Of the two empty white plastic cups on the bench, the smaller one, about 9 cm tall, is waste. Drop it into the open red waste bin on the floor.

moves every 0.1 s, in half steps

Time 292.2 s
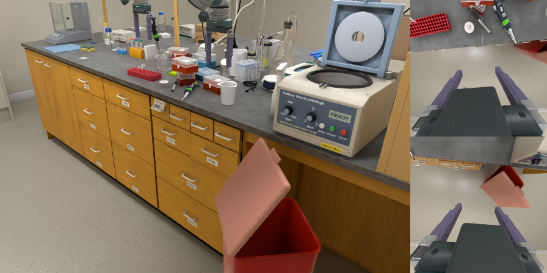C527 R507576529500600500572500430080e493514475 L427575643500600500571500430080e374510625

hold
R500502500 L500502500
R500510500e500510500 L500510500e500510500
R500520500e500520500 L500520500e500522500
R500530500e500532500 L500532500e500532500
R500538500e500538500 L500540500e500538500
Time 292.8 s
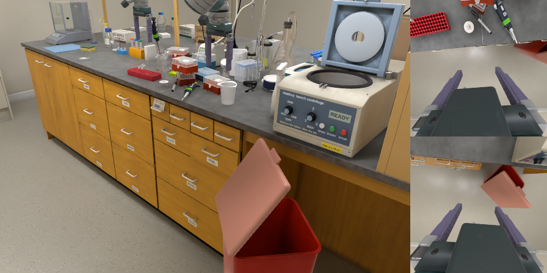C527 R507580529500600500572500430080e493518475 L427579643500600500571500430080e374514625

R500548500e498544500 L500548500e500544500
R500554500e498548500 L500554500e502548498
R500554500e498548500 L500554500e500548498
R500548500e500546500 L500546500e500546500
R500544500e500546500 L500544500e500546500
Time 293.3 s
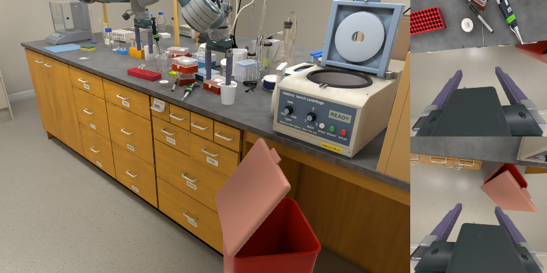C527 R507593529500600500572500430080e493530475 L427591643500600500571500430080e375525625

R500544500e500544500 L500542500e500544500
R500542500e500544500 L500542500e500542500
R500544500e500544500 L500544500e500544500
R500546500e500546500 L500546500e500546500
R500546500e500546500 L500546500e500546500
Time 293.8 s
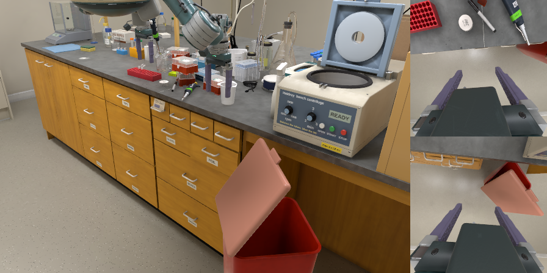C527 R507604529500600500572500430080e493541475 L427603643500600500571500430080e375536625

R500544500e500544500 L500544500e500544500
R500542500e500542500 L500542500e500542500
R500542500e500542500 L500542500e500542500
R500542500e500542500 L500542500e500542500
R500540500e502542500 L500540500e500542500
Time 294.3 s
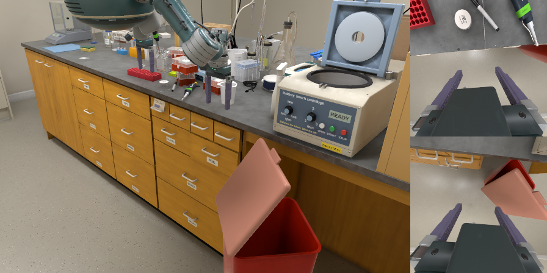C527 R507615529500600500572500430080e493552475 L427613643500600500571500430080e375547625

R500542500e502544500 L500542500e500544500
R500544500e500546500 L500544500e500546500
R500546500e500546500 L500546500e500546500
R500548500e500546500 L500548500e500546500
R500546500e500546500 L500548500e500546500
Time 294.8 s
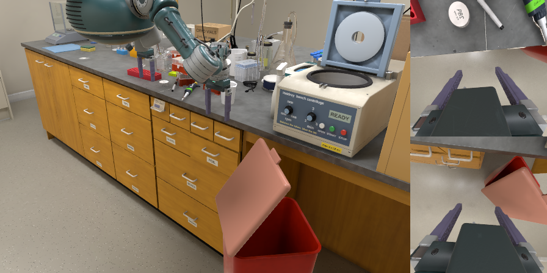C527 R507625529500600500572500430080e493563475 L427623643500600500571500430080e375559625

R500544500e500546500 L500544500e500544500
R500540500e500544500 L500540500e500544500
R500536500e502542500 L500534500e498540502
R500526500e504534499 L500526500e498534502
R500516500e504520499 L500516500
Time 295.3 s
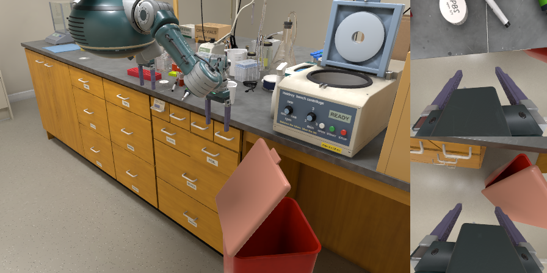C527 R507636529500600500572500430080e493574475 L427634643500600500571500430080e374569625

L500506500
R500502500
hold
hold
R504488526502512500460
R508476551502526502460
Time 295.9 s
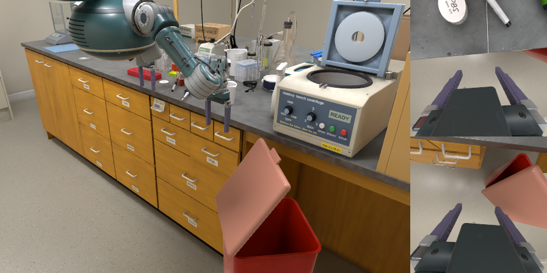C527 R507636529500600500571500430080e494575476 L427635643500600500571500430080e374570625

R511468571504536501460
R512466573505538503500e525516567
R510464575504538501500e535500565
R512464573504538501500e537492565
R510464573504538501500e532490564
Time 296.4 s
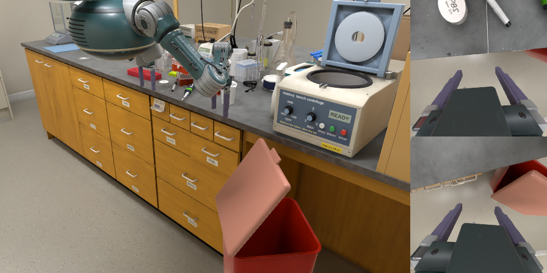C527 R510627548499600503544503410074e500579493 L427635643500600500571500430080e374570625

R510464573504538501462e530486564
R510464575504538501500e529480566
R510466575504538501500e527476567
R510466575504538499500e522472565
R510466575504538499500e520470566
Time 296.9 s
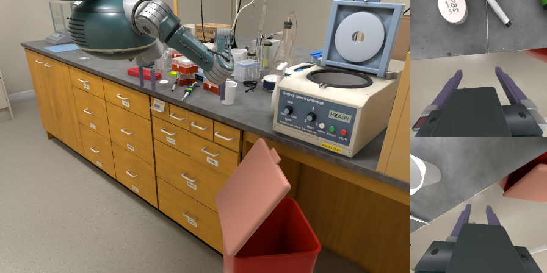C527 R513619565500600506515505401036e507574510 L427635643500600500571500430080e374570625

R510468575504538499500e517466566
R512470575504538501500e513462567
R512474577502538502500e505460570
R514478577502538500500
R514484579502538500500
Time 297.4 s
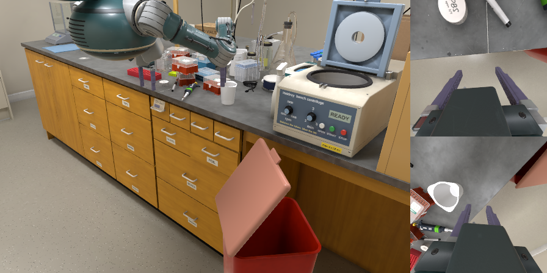C527 R516611586502600507479507403036e509564528 L427635643500600500571500430080e374570625

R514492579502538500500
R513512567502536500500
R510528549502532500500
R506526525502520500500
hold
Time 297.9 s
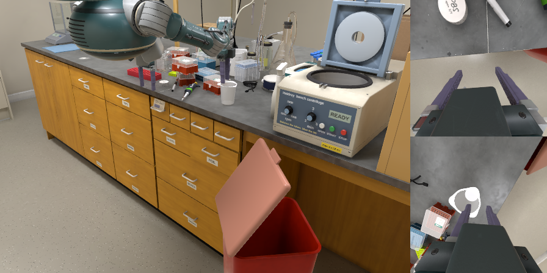C527 R519613600503600506452507413036e503560543 L427635643500600500571500430080e374570625

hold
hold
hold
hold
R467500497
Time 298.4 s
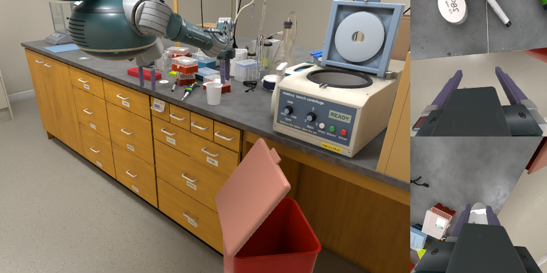C527 R519614600504600507452508413036e503560543 L427635643500600500571500430080e374570625

R434498494500502500500
R418500493500504500500
R426500493500504500500
R453500495
hold
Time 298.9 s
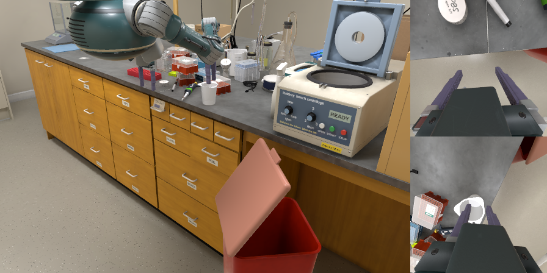C527 R503613599505600508450509414036e500567540 L427635643500600500571500430080e374570625

R498500498
hold
hold
R476500500500502500500
R455498499
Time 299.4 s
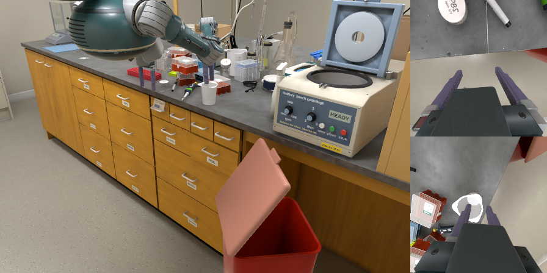C527 R501613599504600507450508414036e500567541 L427635643500600500571500430080e374570625

R462500500500502500500
R484500501
hold
hold
hold
R502524500
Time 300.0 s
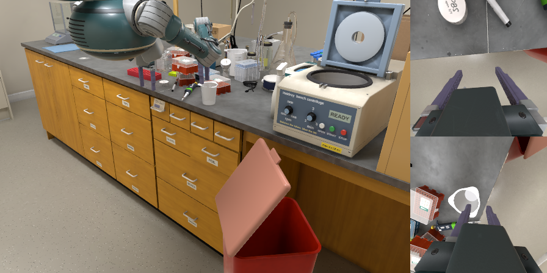C527 R496613599504600507449508414036e498569541 L427635643500600500571500430080e374570625

R502548502
R502560502e495514493
R503554504
R502534502
hold
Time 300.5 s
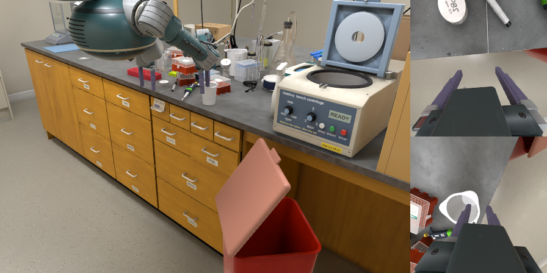C527 R497625599504600507449508414036e497572540 L427635643500600500571500430080e374570625

hold
R500500500500500502464
hold
hold
hold
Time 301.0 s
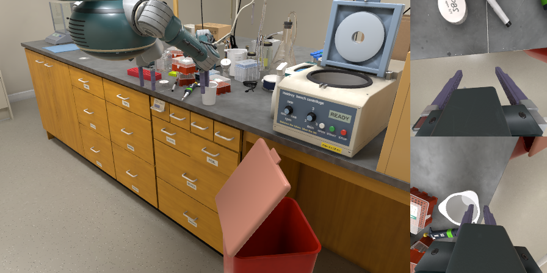C527 R497625599503600507449508414024e497572540 L427635643500600500571500430080e374570625

hold
hold
hold
hold
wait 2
R505472491 L480500479
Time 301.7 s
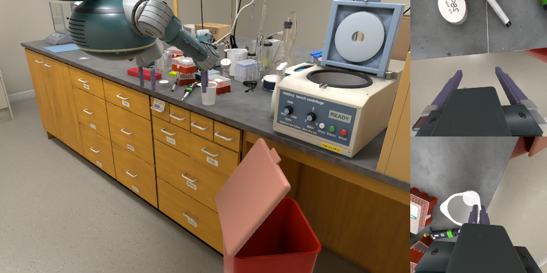C527 R497625599503600507449508414004e497572540 L427635643500600500571500430080e374570625

R513444480500498500500 L459500456
R527434453498488500500e543476467 L437500437
R541444427494476501500e564462443 L430500430
R550462405492468501500e572454420 L435500433
R552478397492468501500e562458407 L451500447
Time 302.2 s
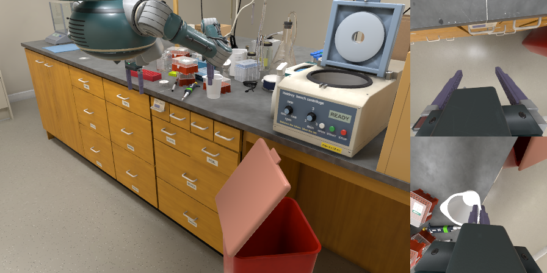C527 R504612586503600506461507408004e509565529 L413635629500600501571500430080e359563622

R554490394492470501500e544470404 L471500470
R554496392492470501500
R554500390492468501500
R552500393492468501500
R552500391492470501500
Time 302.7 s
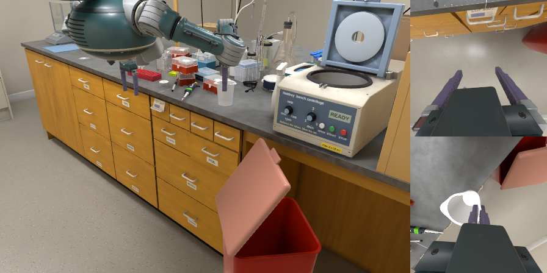C527 R517611560501600501487501401004e516559504 L409635625500600500571500430080e356560622

R550498391492470499500 L500500500
R548496393492470499500
R550494391492470499500
R550492393492472499500
R552492393493472497500
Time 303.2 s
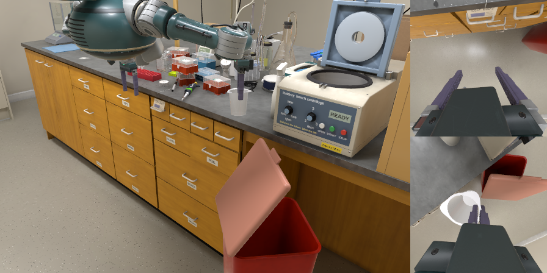C527 R528610535501600496510496401004e513549482 L409635625500600500571500430080e356560622

R556492396493472497500
R561492397493472497500
R566492403493472497500
R568494402493472497500
R572494408493472495500
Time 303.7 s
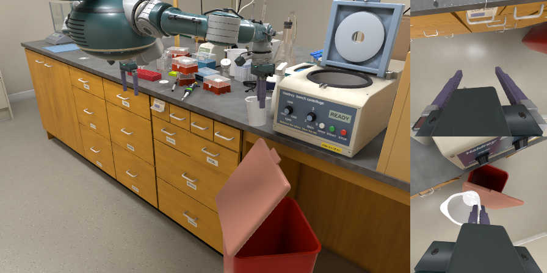C527 R545608507505600492535490407004e507537470 L409635625500600500571500430080e356560622

R577496411493472495500
R582498414493472495500
R584500418493472495500
R589502421495472495500
R588502427495474495500
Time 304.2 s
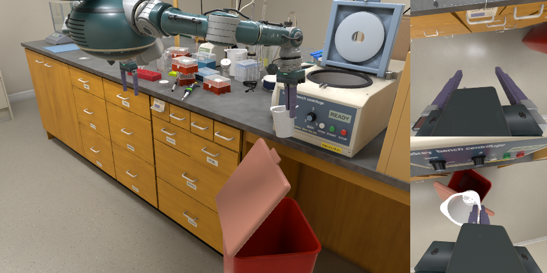C527 R565607486510599489556485418004e508539472 L409635625500600500571500430080e356560622

R577504437495476495500
R562504454495482495500
R536504474495490497500
hold
hold
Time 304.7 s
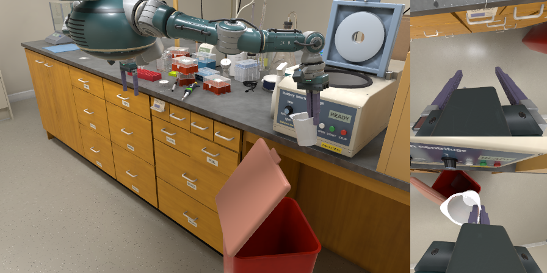C527 R578608475514598488565482427004e514545482 L409635625500600500571500430080e356560622

R500500502
hold
R500502500 L500502500
R500508502e500506500 L500508500e500508502
R500518502e500518500 L500518500e500518502
R500528500e500528500 L500528500e500528500
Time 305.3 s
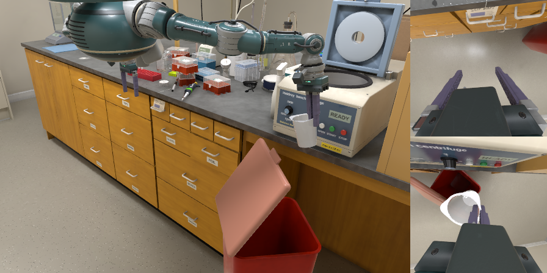C527 R578610475514598488565482427004e514547482 L409637625500600500571500430080e356562622

R500538500e500536500 L500538500e500536500
R500546500e500544500 L500546500e500546500
R500554500e500550500 L500554500e500552498
R500558500e500552502 L500558498e502554498
R500552500e500550502 L500554500e502550498
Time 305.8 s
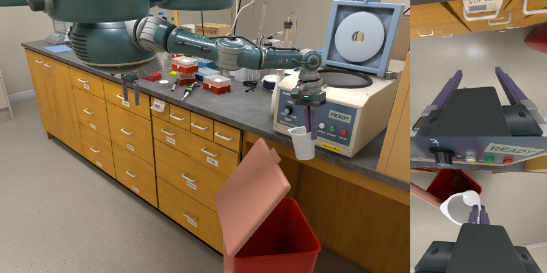C527 R578622475514598488565482427004e514558482 L409649625500600500571500430080e356573622

R500546500500498500500e500546500 L500546500e500544500
R500544500e500544500 L500542500e500544500
R500546500e500544500 L500544500e500546500
R500542500e500544500 L500542500e500544500
R500540500e500542500 L500542500e500542500
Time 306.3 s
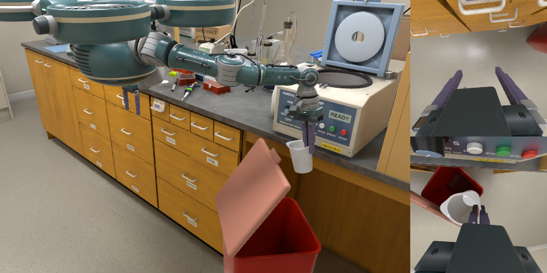C527 R578632475514598488566482427004e514569482 L409659625500600500571500430080e356584621

R500540500e500542500 L500540500e500540500
R500540500e500540500 L500540500e500540500
R500542500e500542500 L500542500e500542500
R500540500e500542500 L500542500e500542502
R500544500e500544500 L500544500e500544502
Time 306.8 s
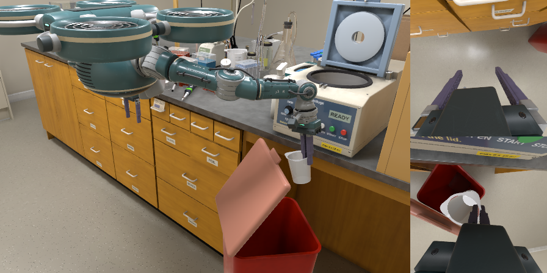C527 R578644475514598488566482427004e514580482 L409671625500600500571500430080e356595622

R500546500e500546500 L500546500e500546500
R500544500e500544500 L500542500e500544500
R500542500e500542500 L500542500e500544500
R500542500e500542500 L500542500e500544500
R500542500e500544500 L500544500e500544500
